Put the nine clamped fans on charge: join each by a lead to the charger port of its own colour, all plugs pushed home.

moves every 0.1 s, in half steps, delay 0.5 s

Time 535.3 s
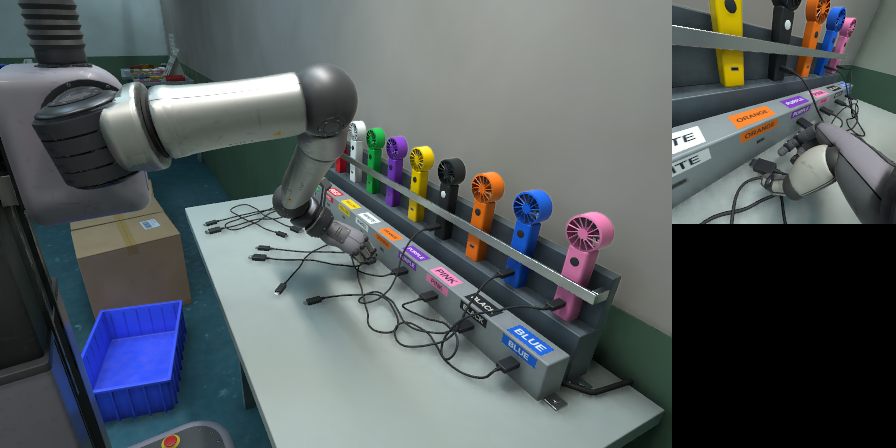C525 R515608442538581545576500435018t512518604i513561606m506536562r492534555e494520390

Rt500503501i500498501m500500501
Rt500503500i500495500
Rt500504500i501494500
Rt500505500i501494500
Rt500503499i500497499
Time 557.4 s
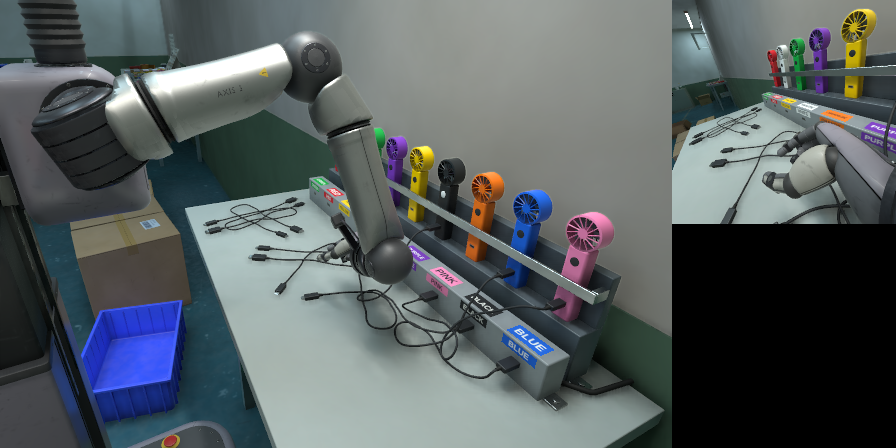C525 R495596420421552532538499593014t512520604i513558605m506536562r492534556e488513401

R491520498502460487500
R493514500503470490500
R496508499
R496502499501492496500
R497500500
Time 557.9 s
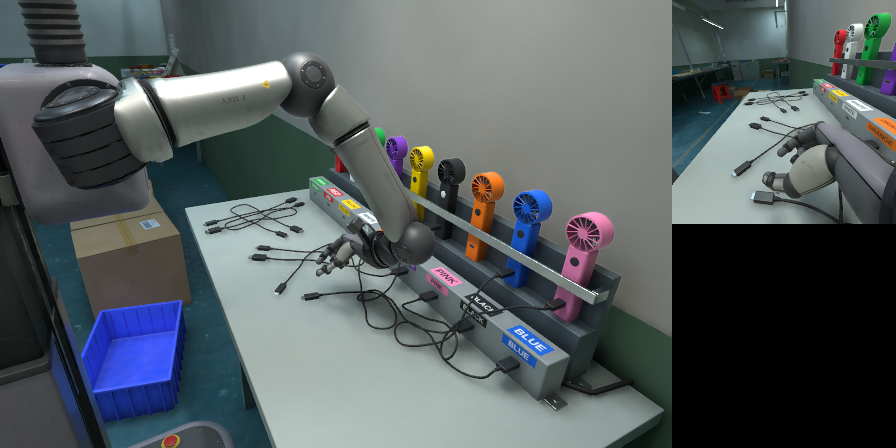C525 R492602417423564490487500599014t512520604i513558605m506536562r492534556e486519409

hold
hold
R496508495t500503500i500498500
R495518486t501509498i501492498m500500498r500500498
R493528482t500504499i500497499m499500500r500500499
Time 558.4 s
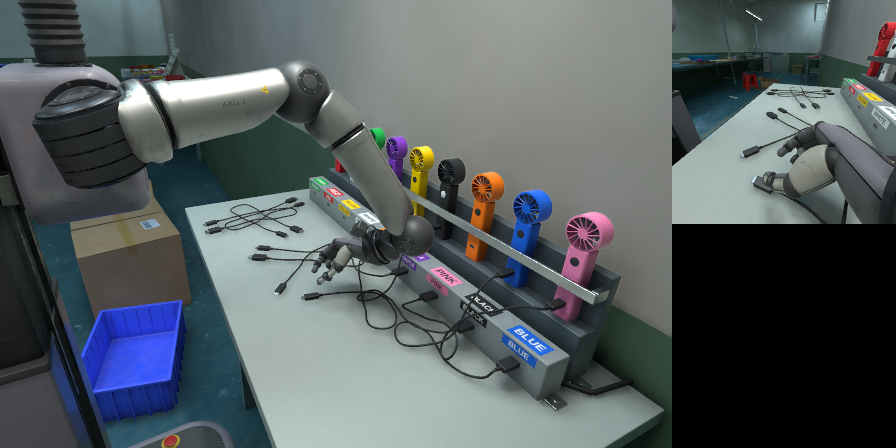C525 R491605416430568478470499595014t512520604i513558605m506536562r492534556e484521411

R495532484498500499500t500499500i500501500
R496532489r500500501
R496526495
R498520499
R497512500
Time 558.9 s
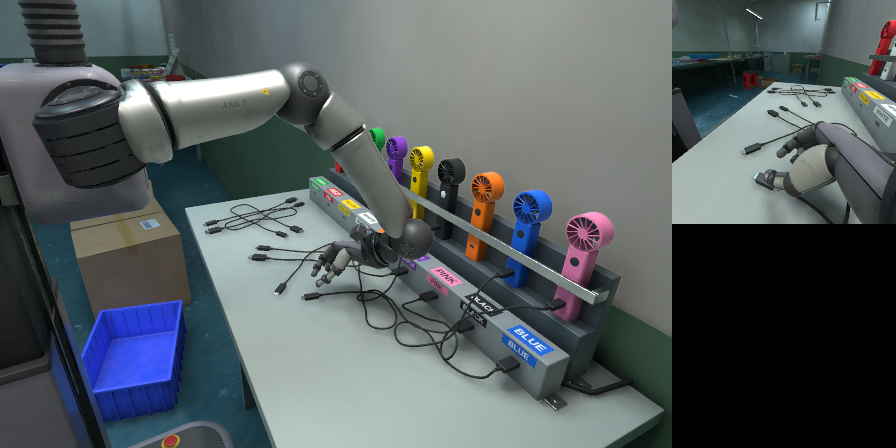C525 R491607415430568479470500595006t513526603i513553604m506536561r492534555e485522410

hold
hold
hold
hold
hold
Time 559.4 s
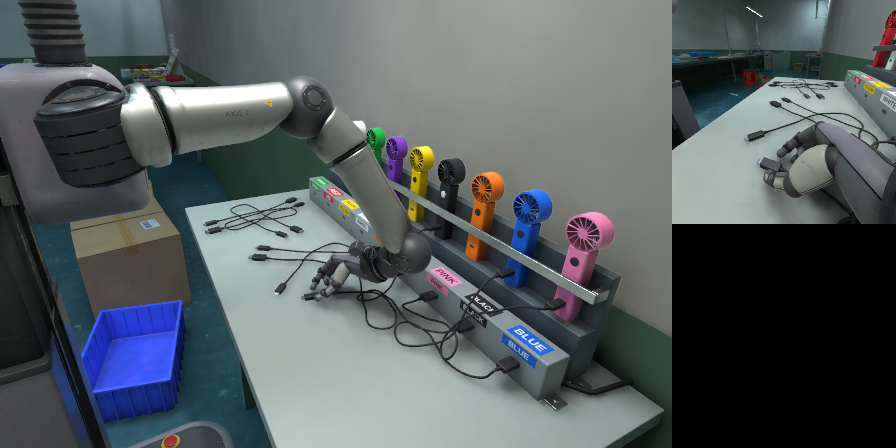C525 R491613413430568478470500595011t512522604i513557605m505536562r492534555e486527409

R499502502500498500500t501501500
R499504502500496500500t500506499i500496499m500500499r500500499
R499506502t500504500i500497500m500501500r499500500
R499504502r499500500
Rt499503501i500498501m500500501r500500501
R497504500
Rt499504500i500497500
Rt498506499i500495500
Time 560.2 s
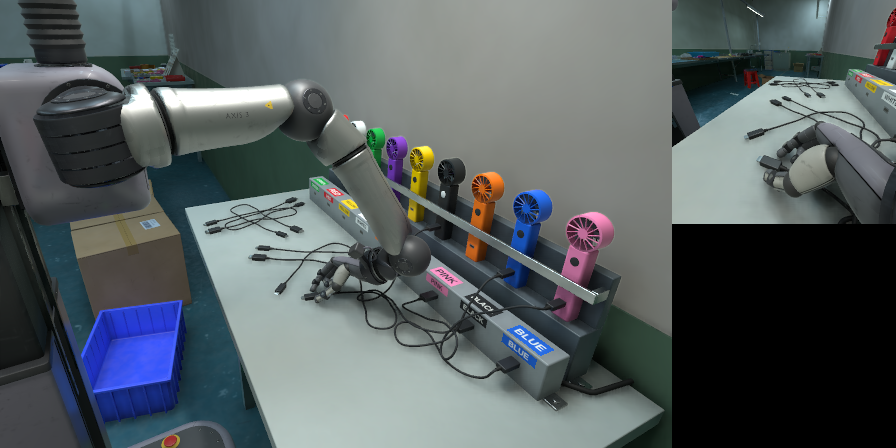C525 R490613413431568477469500595008t513525604i513555604m505536562r492534555e486528409

R497502500t498507499
R497500498500500500500i500495500
R497500498i500496498m500500499r500500499
Rt500508497i501492497m500500498r500500498
R497500500t501511496i502488495m500500497r500500497
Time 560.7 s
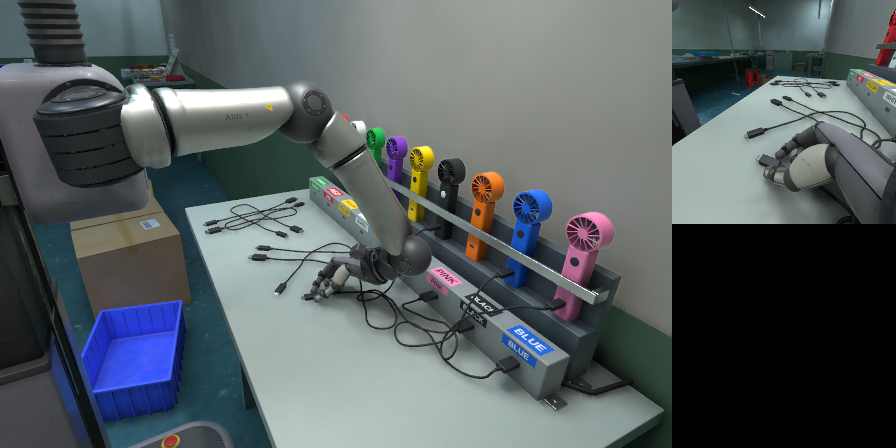C525 R491614413431568477469500595005t514527605i514553605m505536563r492534556e486528409

Rt500511496
Rt500512496i502488496m500500497r500500498
Rt500508498i501492498r500500498
Rt499505499i500495499m500500497r500500498
Rr500500498
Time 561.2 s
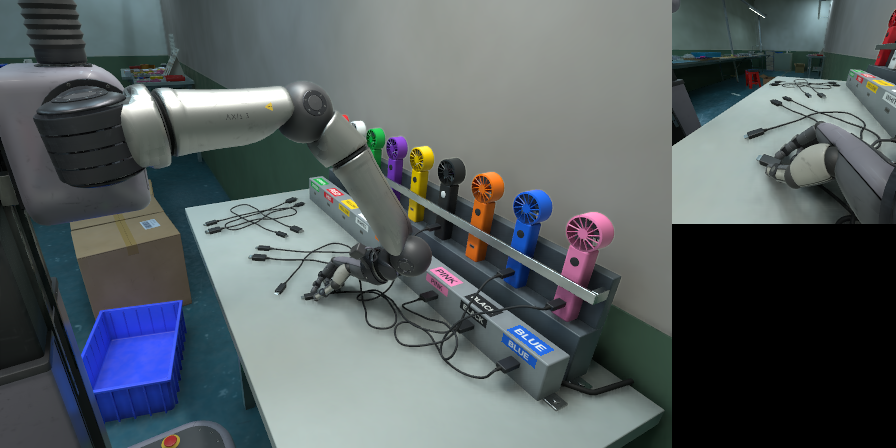C525 R491613413430568477469500595001t514530605i513551605m505537562r492534555e486528409

Ri500494498m500500498r500501498
R498498499500502500500t500506498i501493498
R502492497504512498500t500507498i501492498m500501498
R508482493508524496500t500506498i501494498r500501499
R514468491513542490500t500505498i500495498m501500500
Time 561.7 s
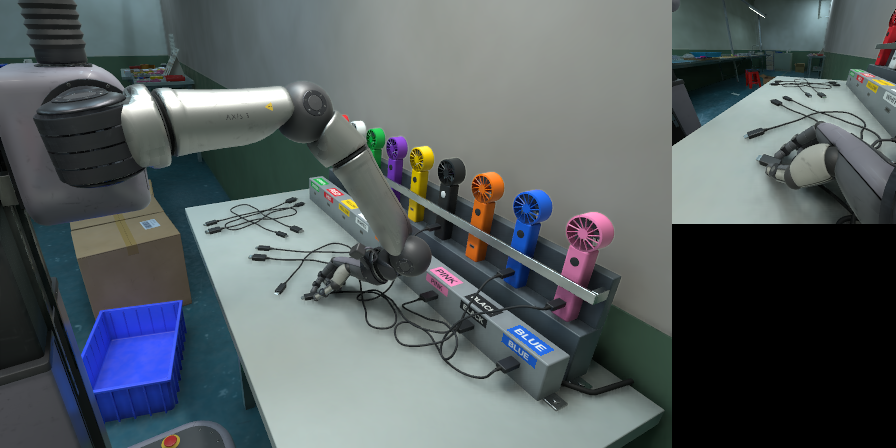C525 R491613413430568477469500595001t514530605i513551606m505537558r492534551e486528409

R520458487516556485500r500500501
R526452485519566482500m500499502
R528452483519570482500i501495499
R530454483516570482500
R531458486514570481500
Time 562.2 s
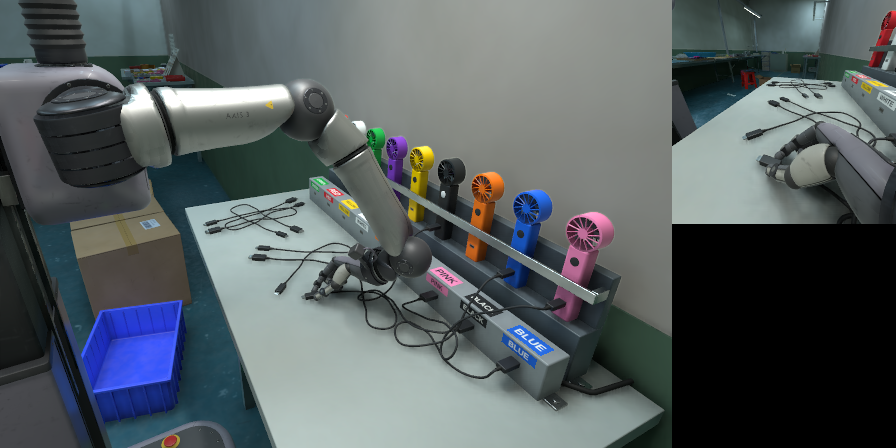C525 R491612413430569485476498597002t514530605i513551606m505538555r492535549e487524407

R534464485512570481500
R534468485510572480500
R536472485508572483500
R537474488506572482500
R538478489504572485500
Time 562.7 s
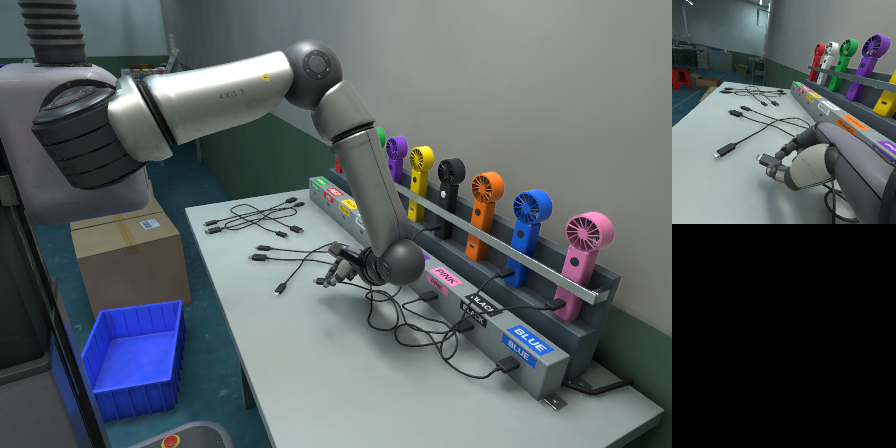C525 R498603411442577526523485596002t513530604i513552606m505536557r492535550e489510396

R540480487501572486500
R541480489501574488500
R543480490500574490500
R544480491498576493500
R547478491498574496500
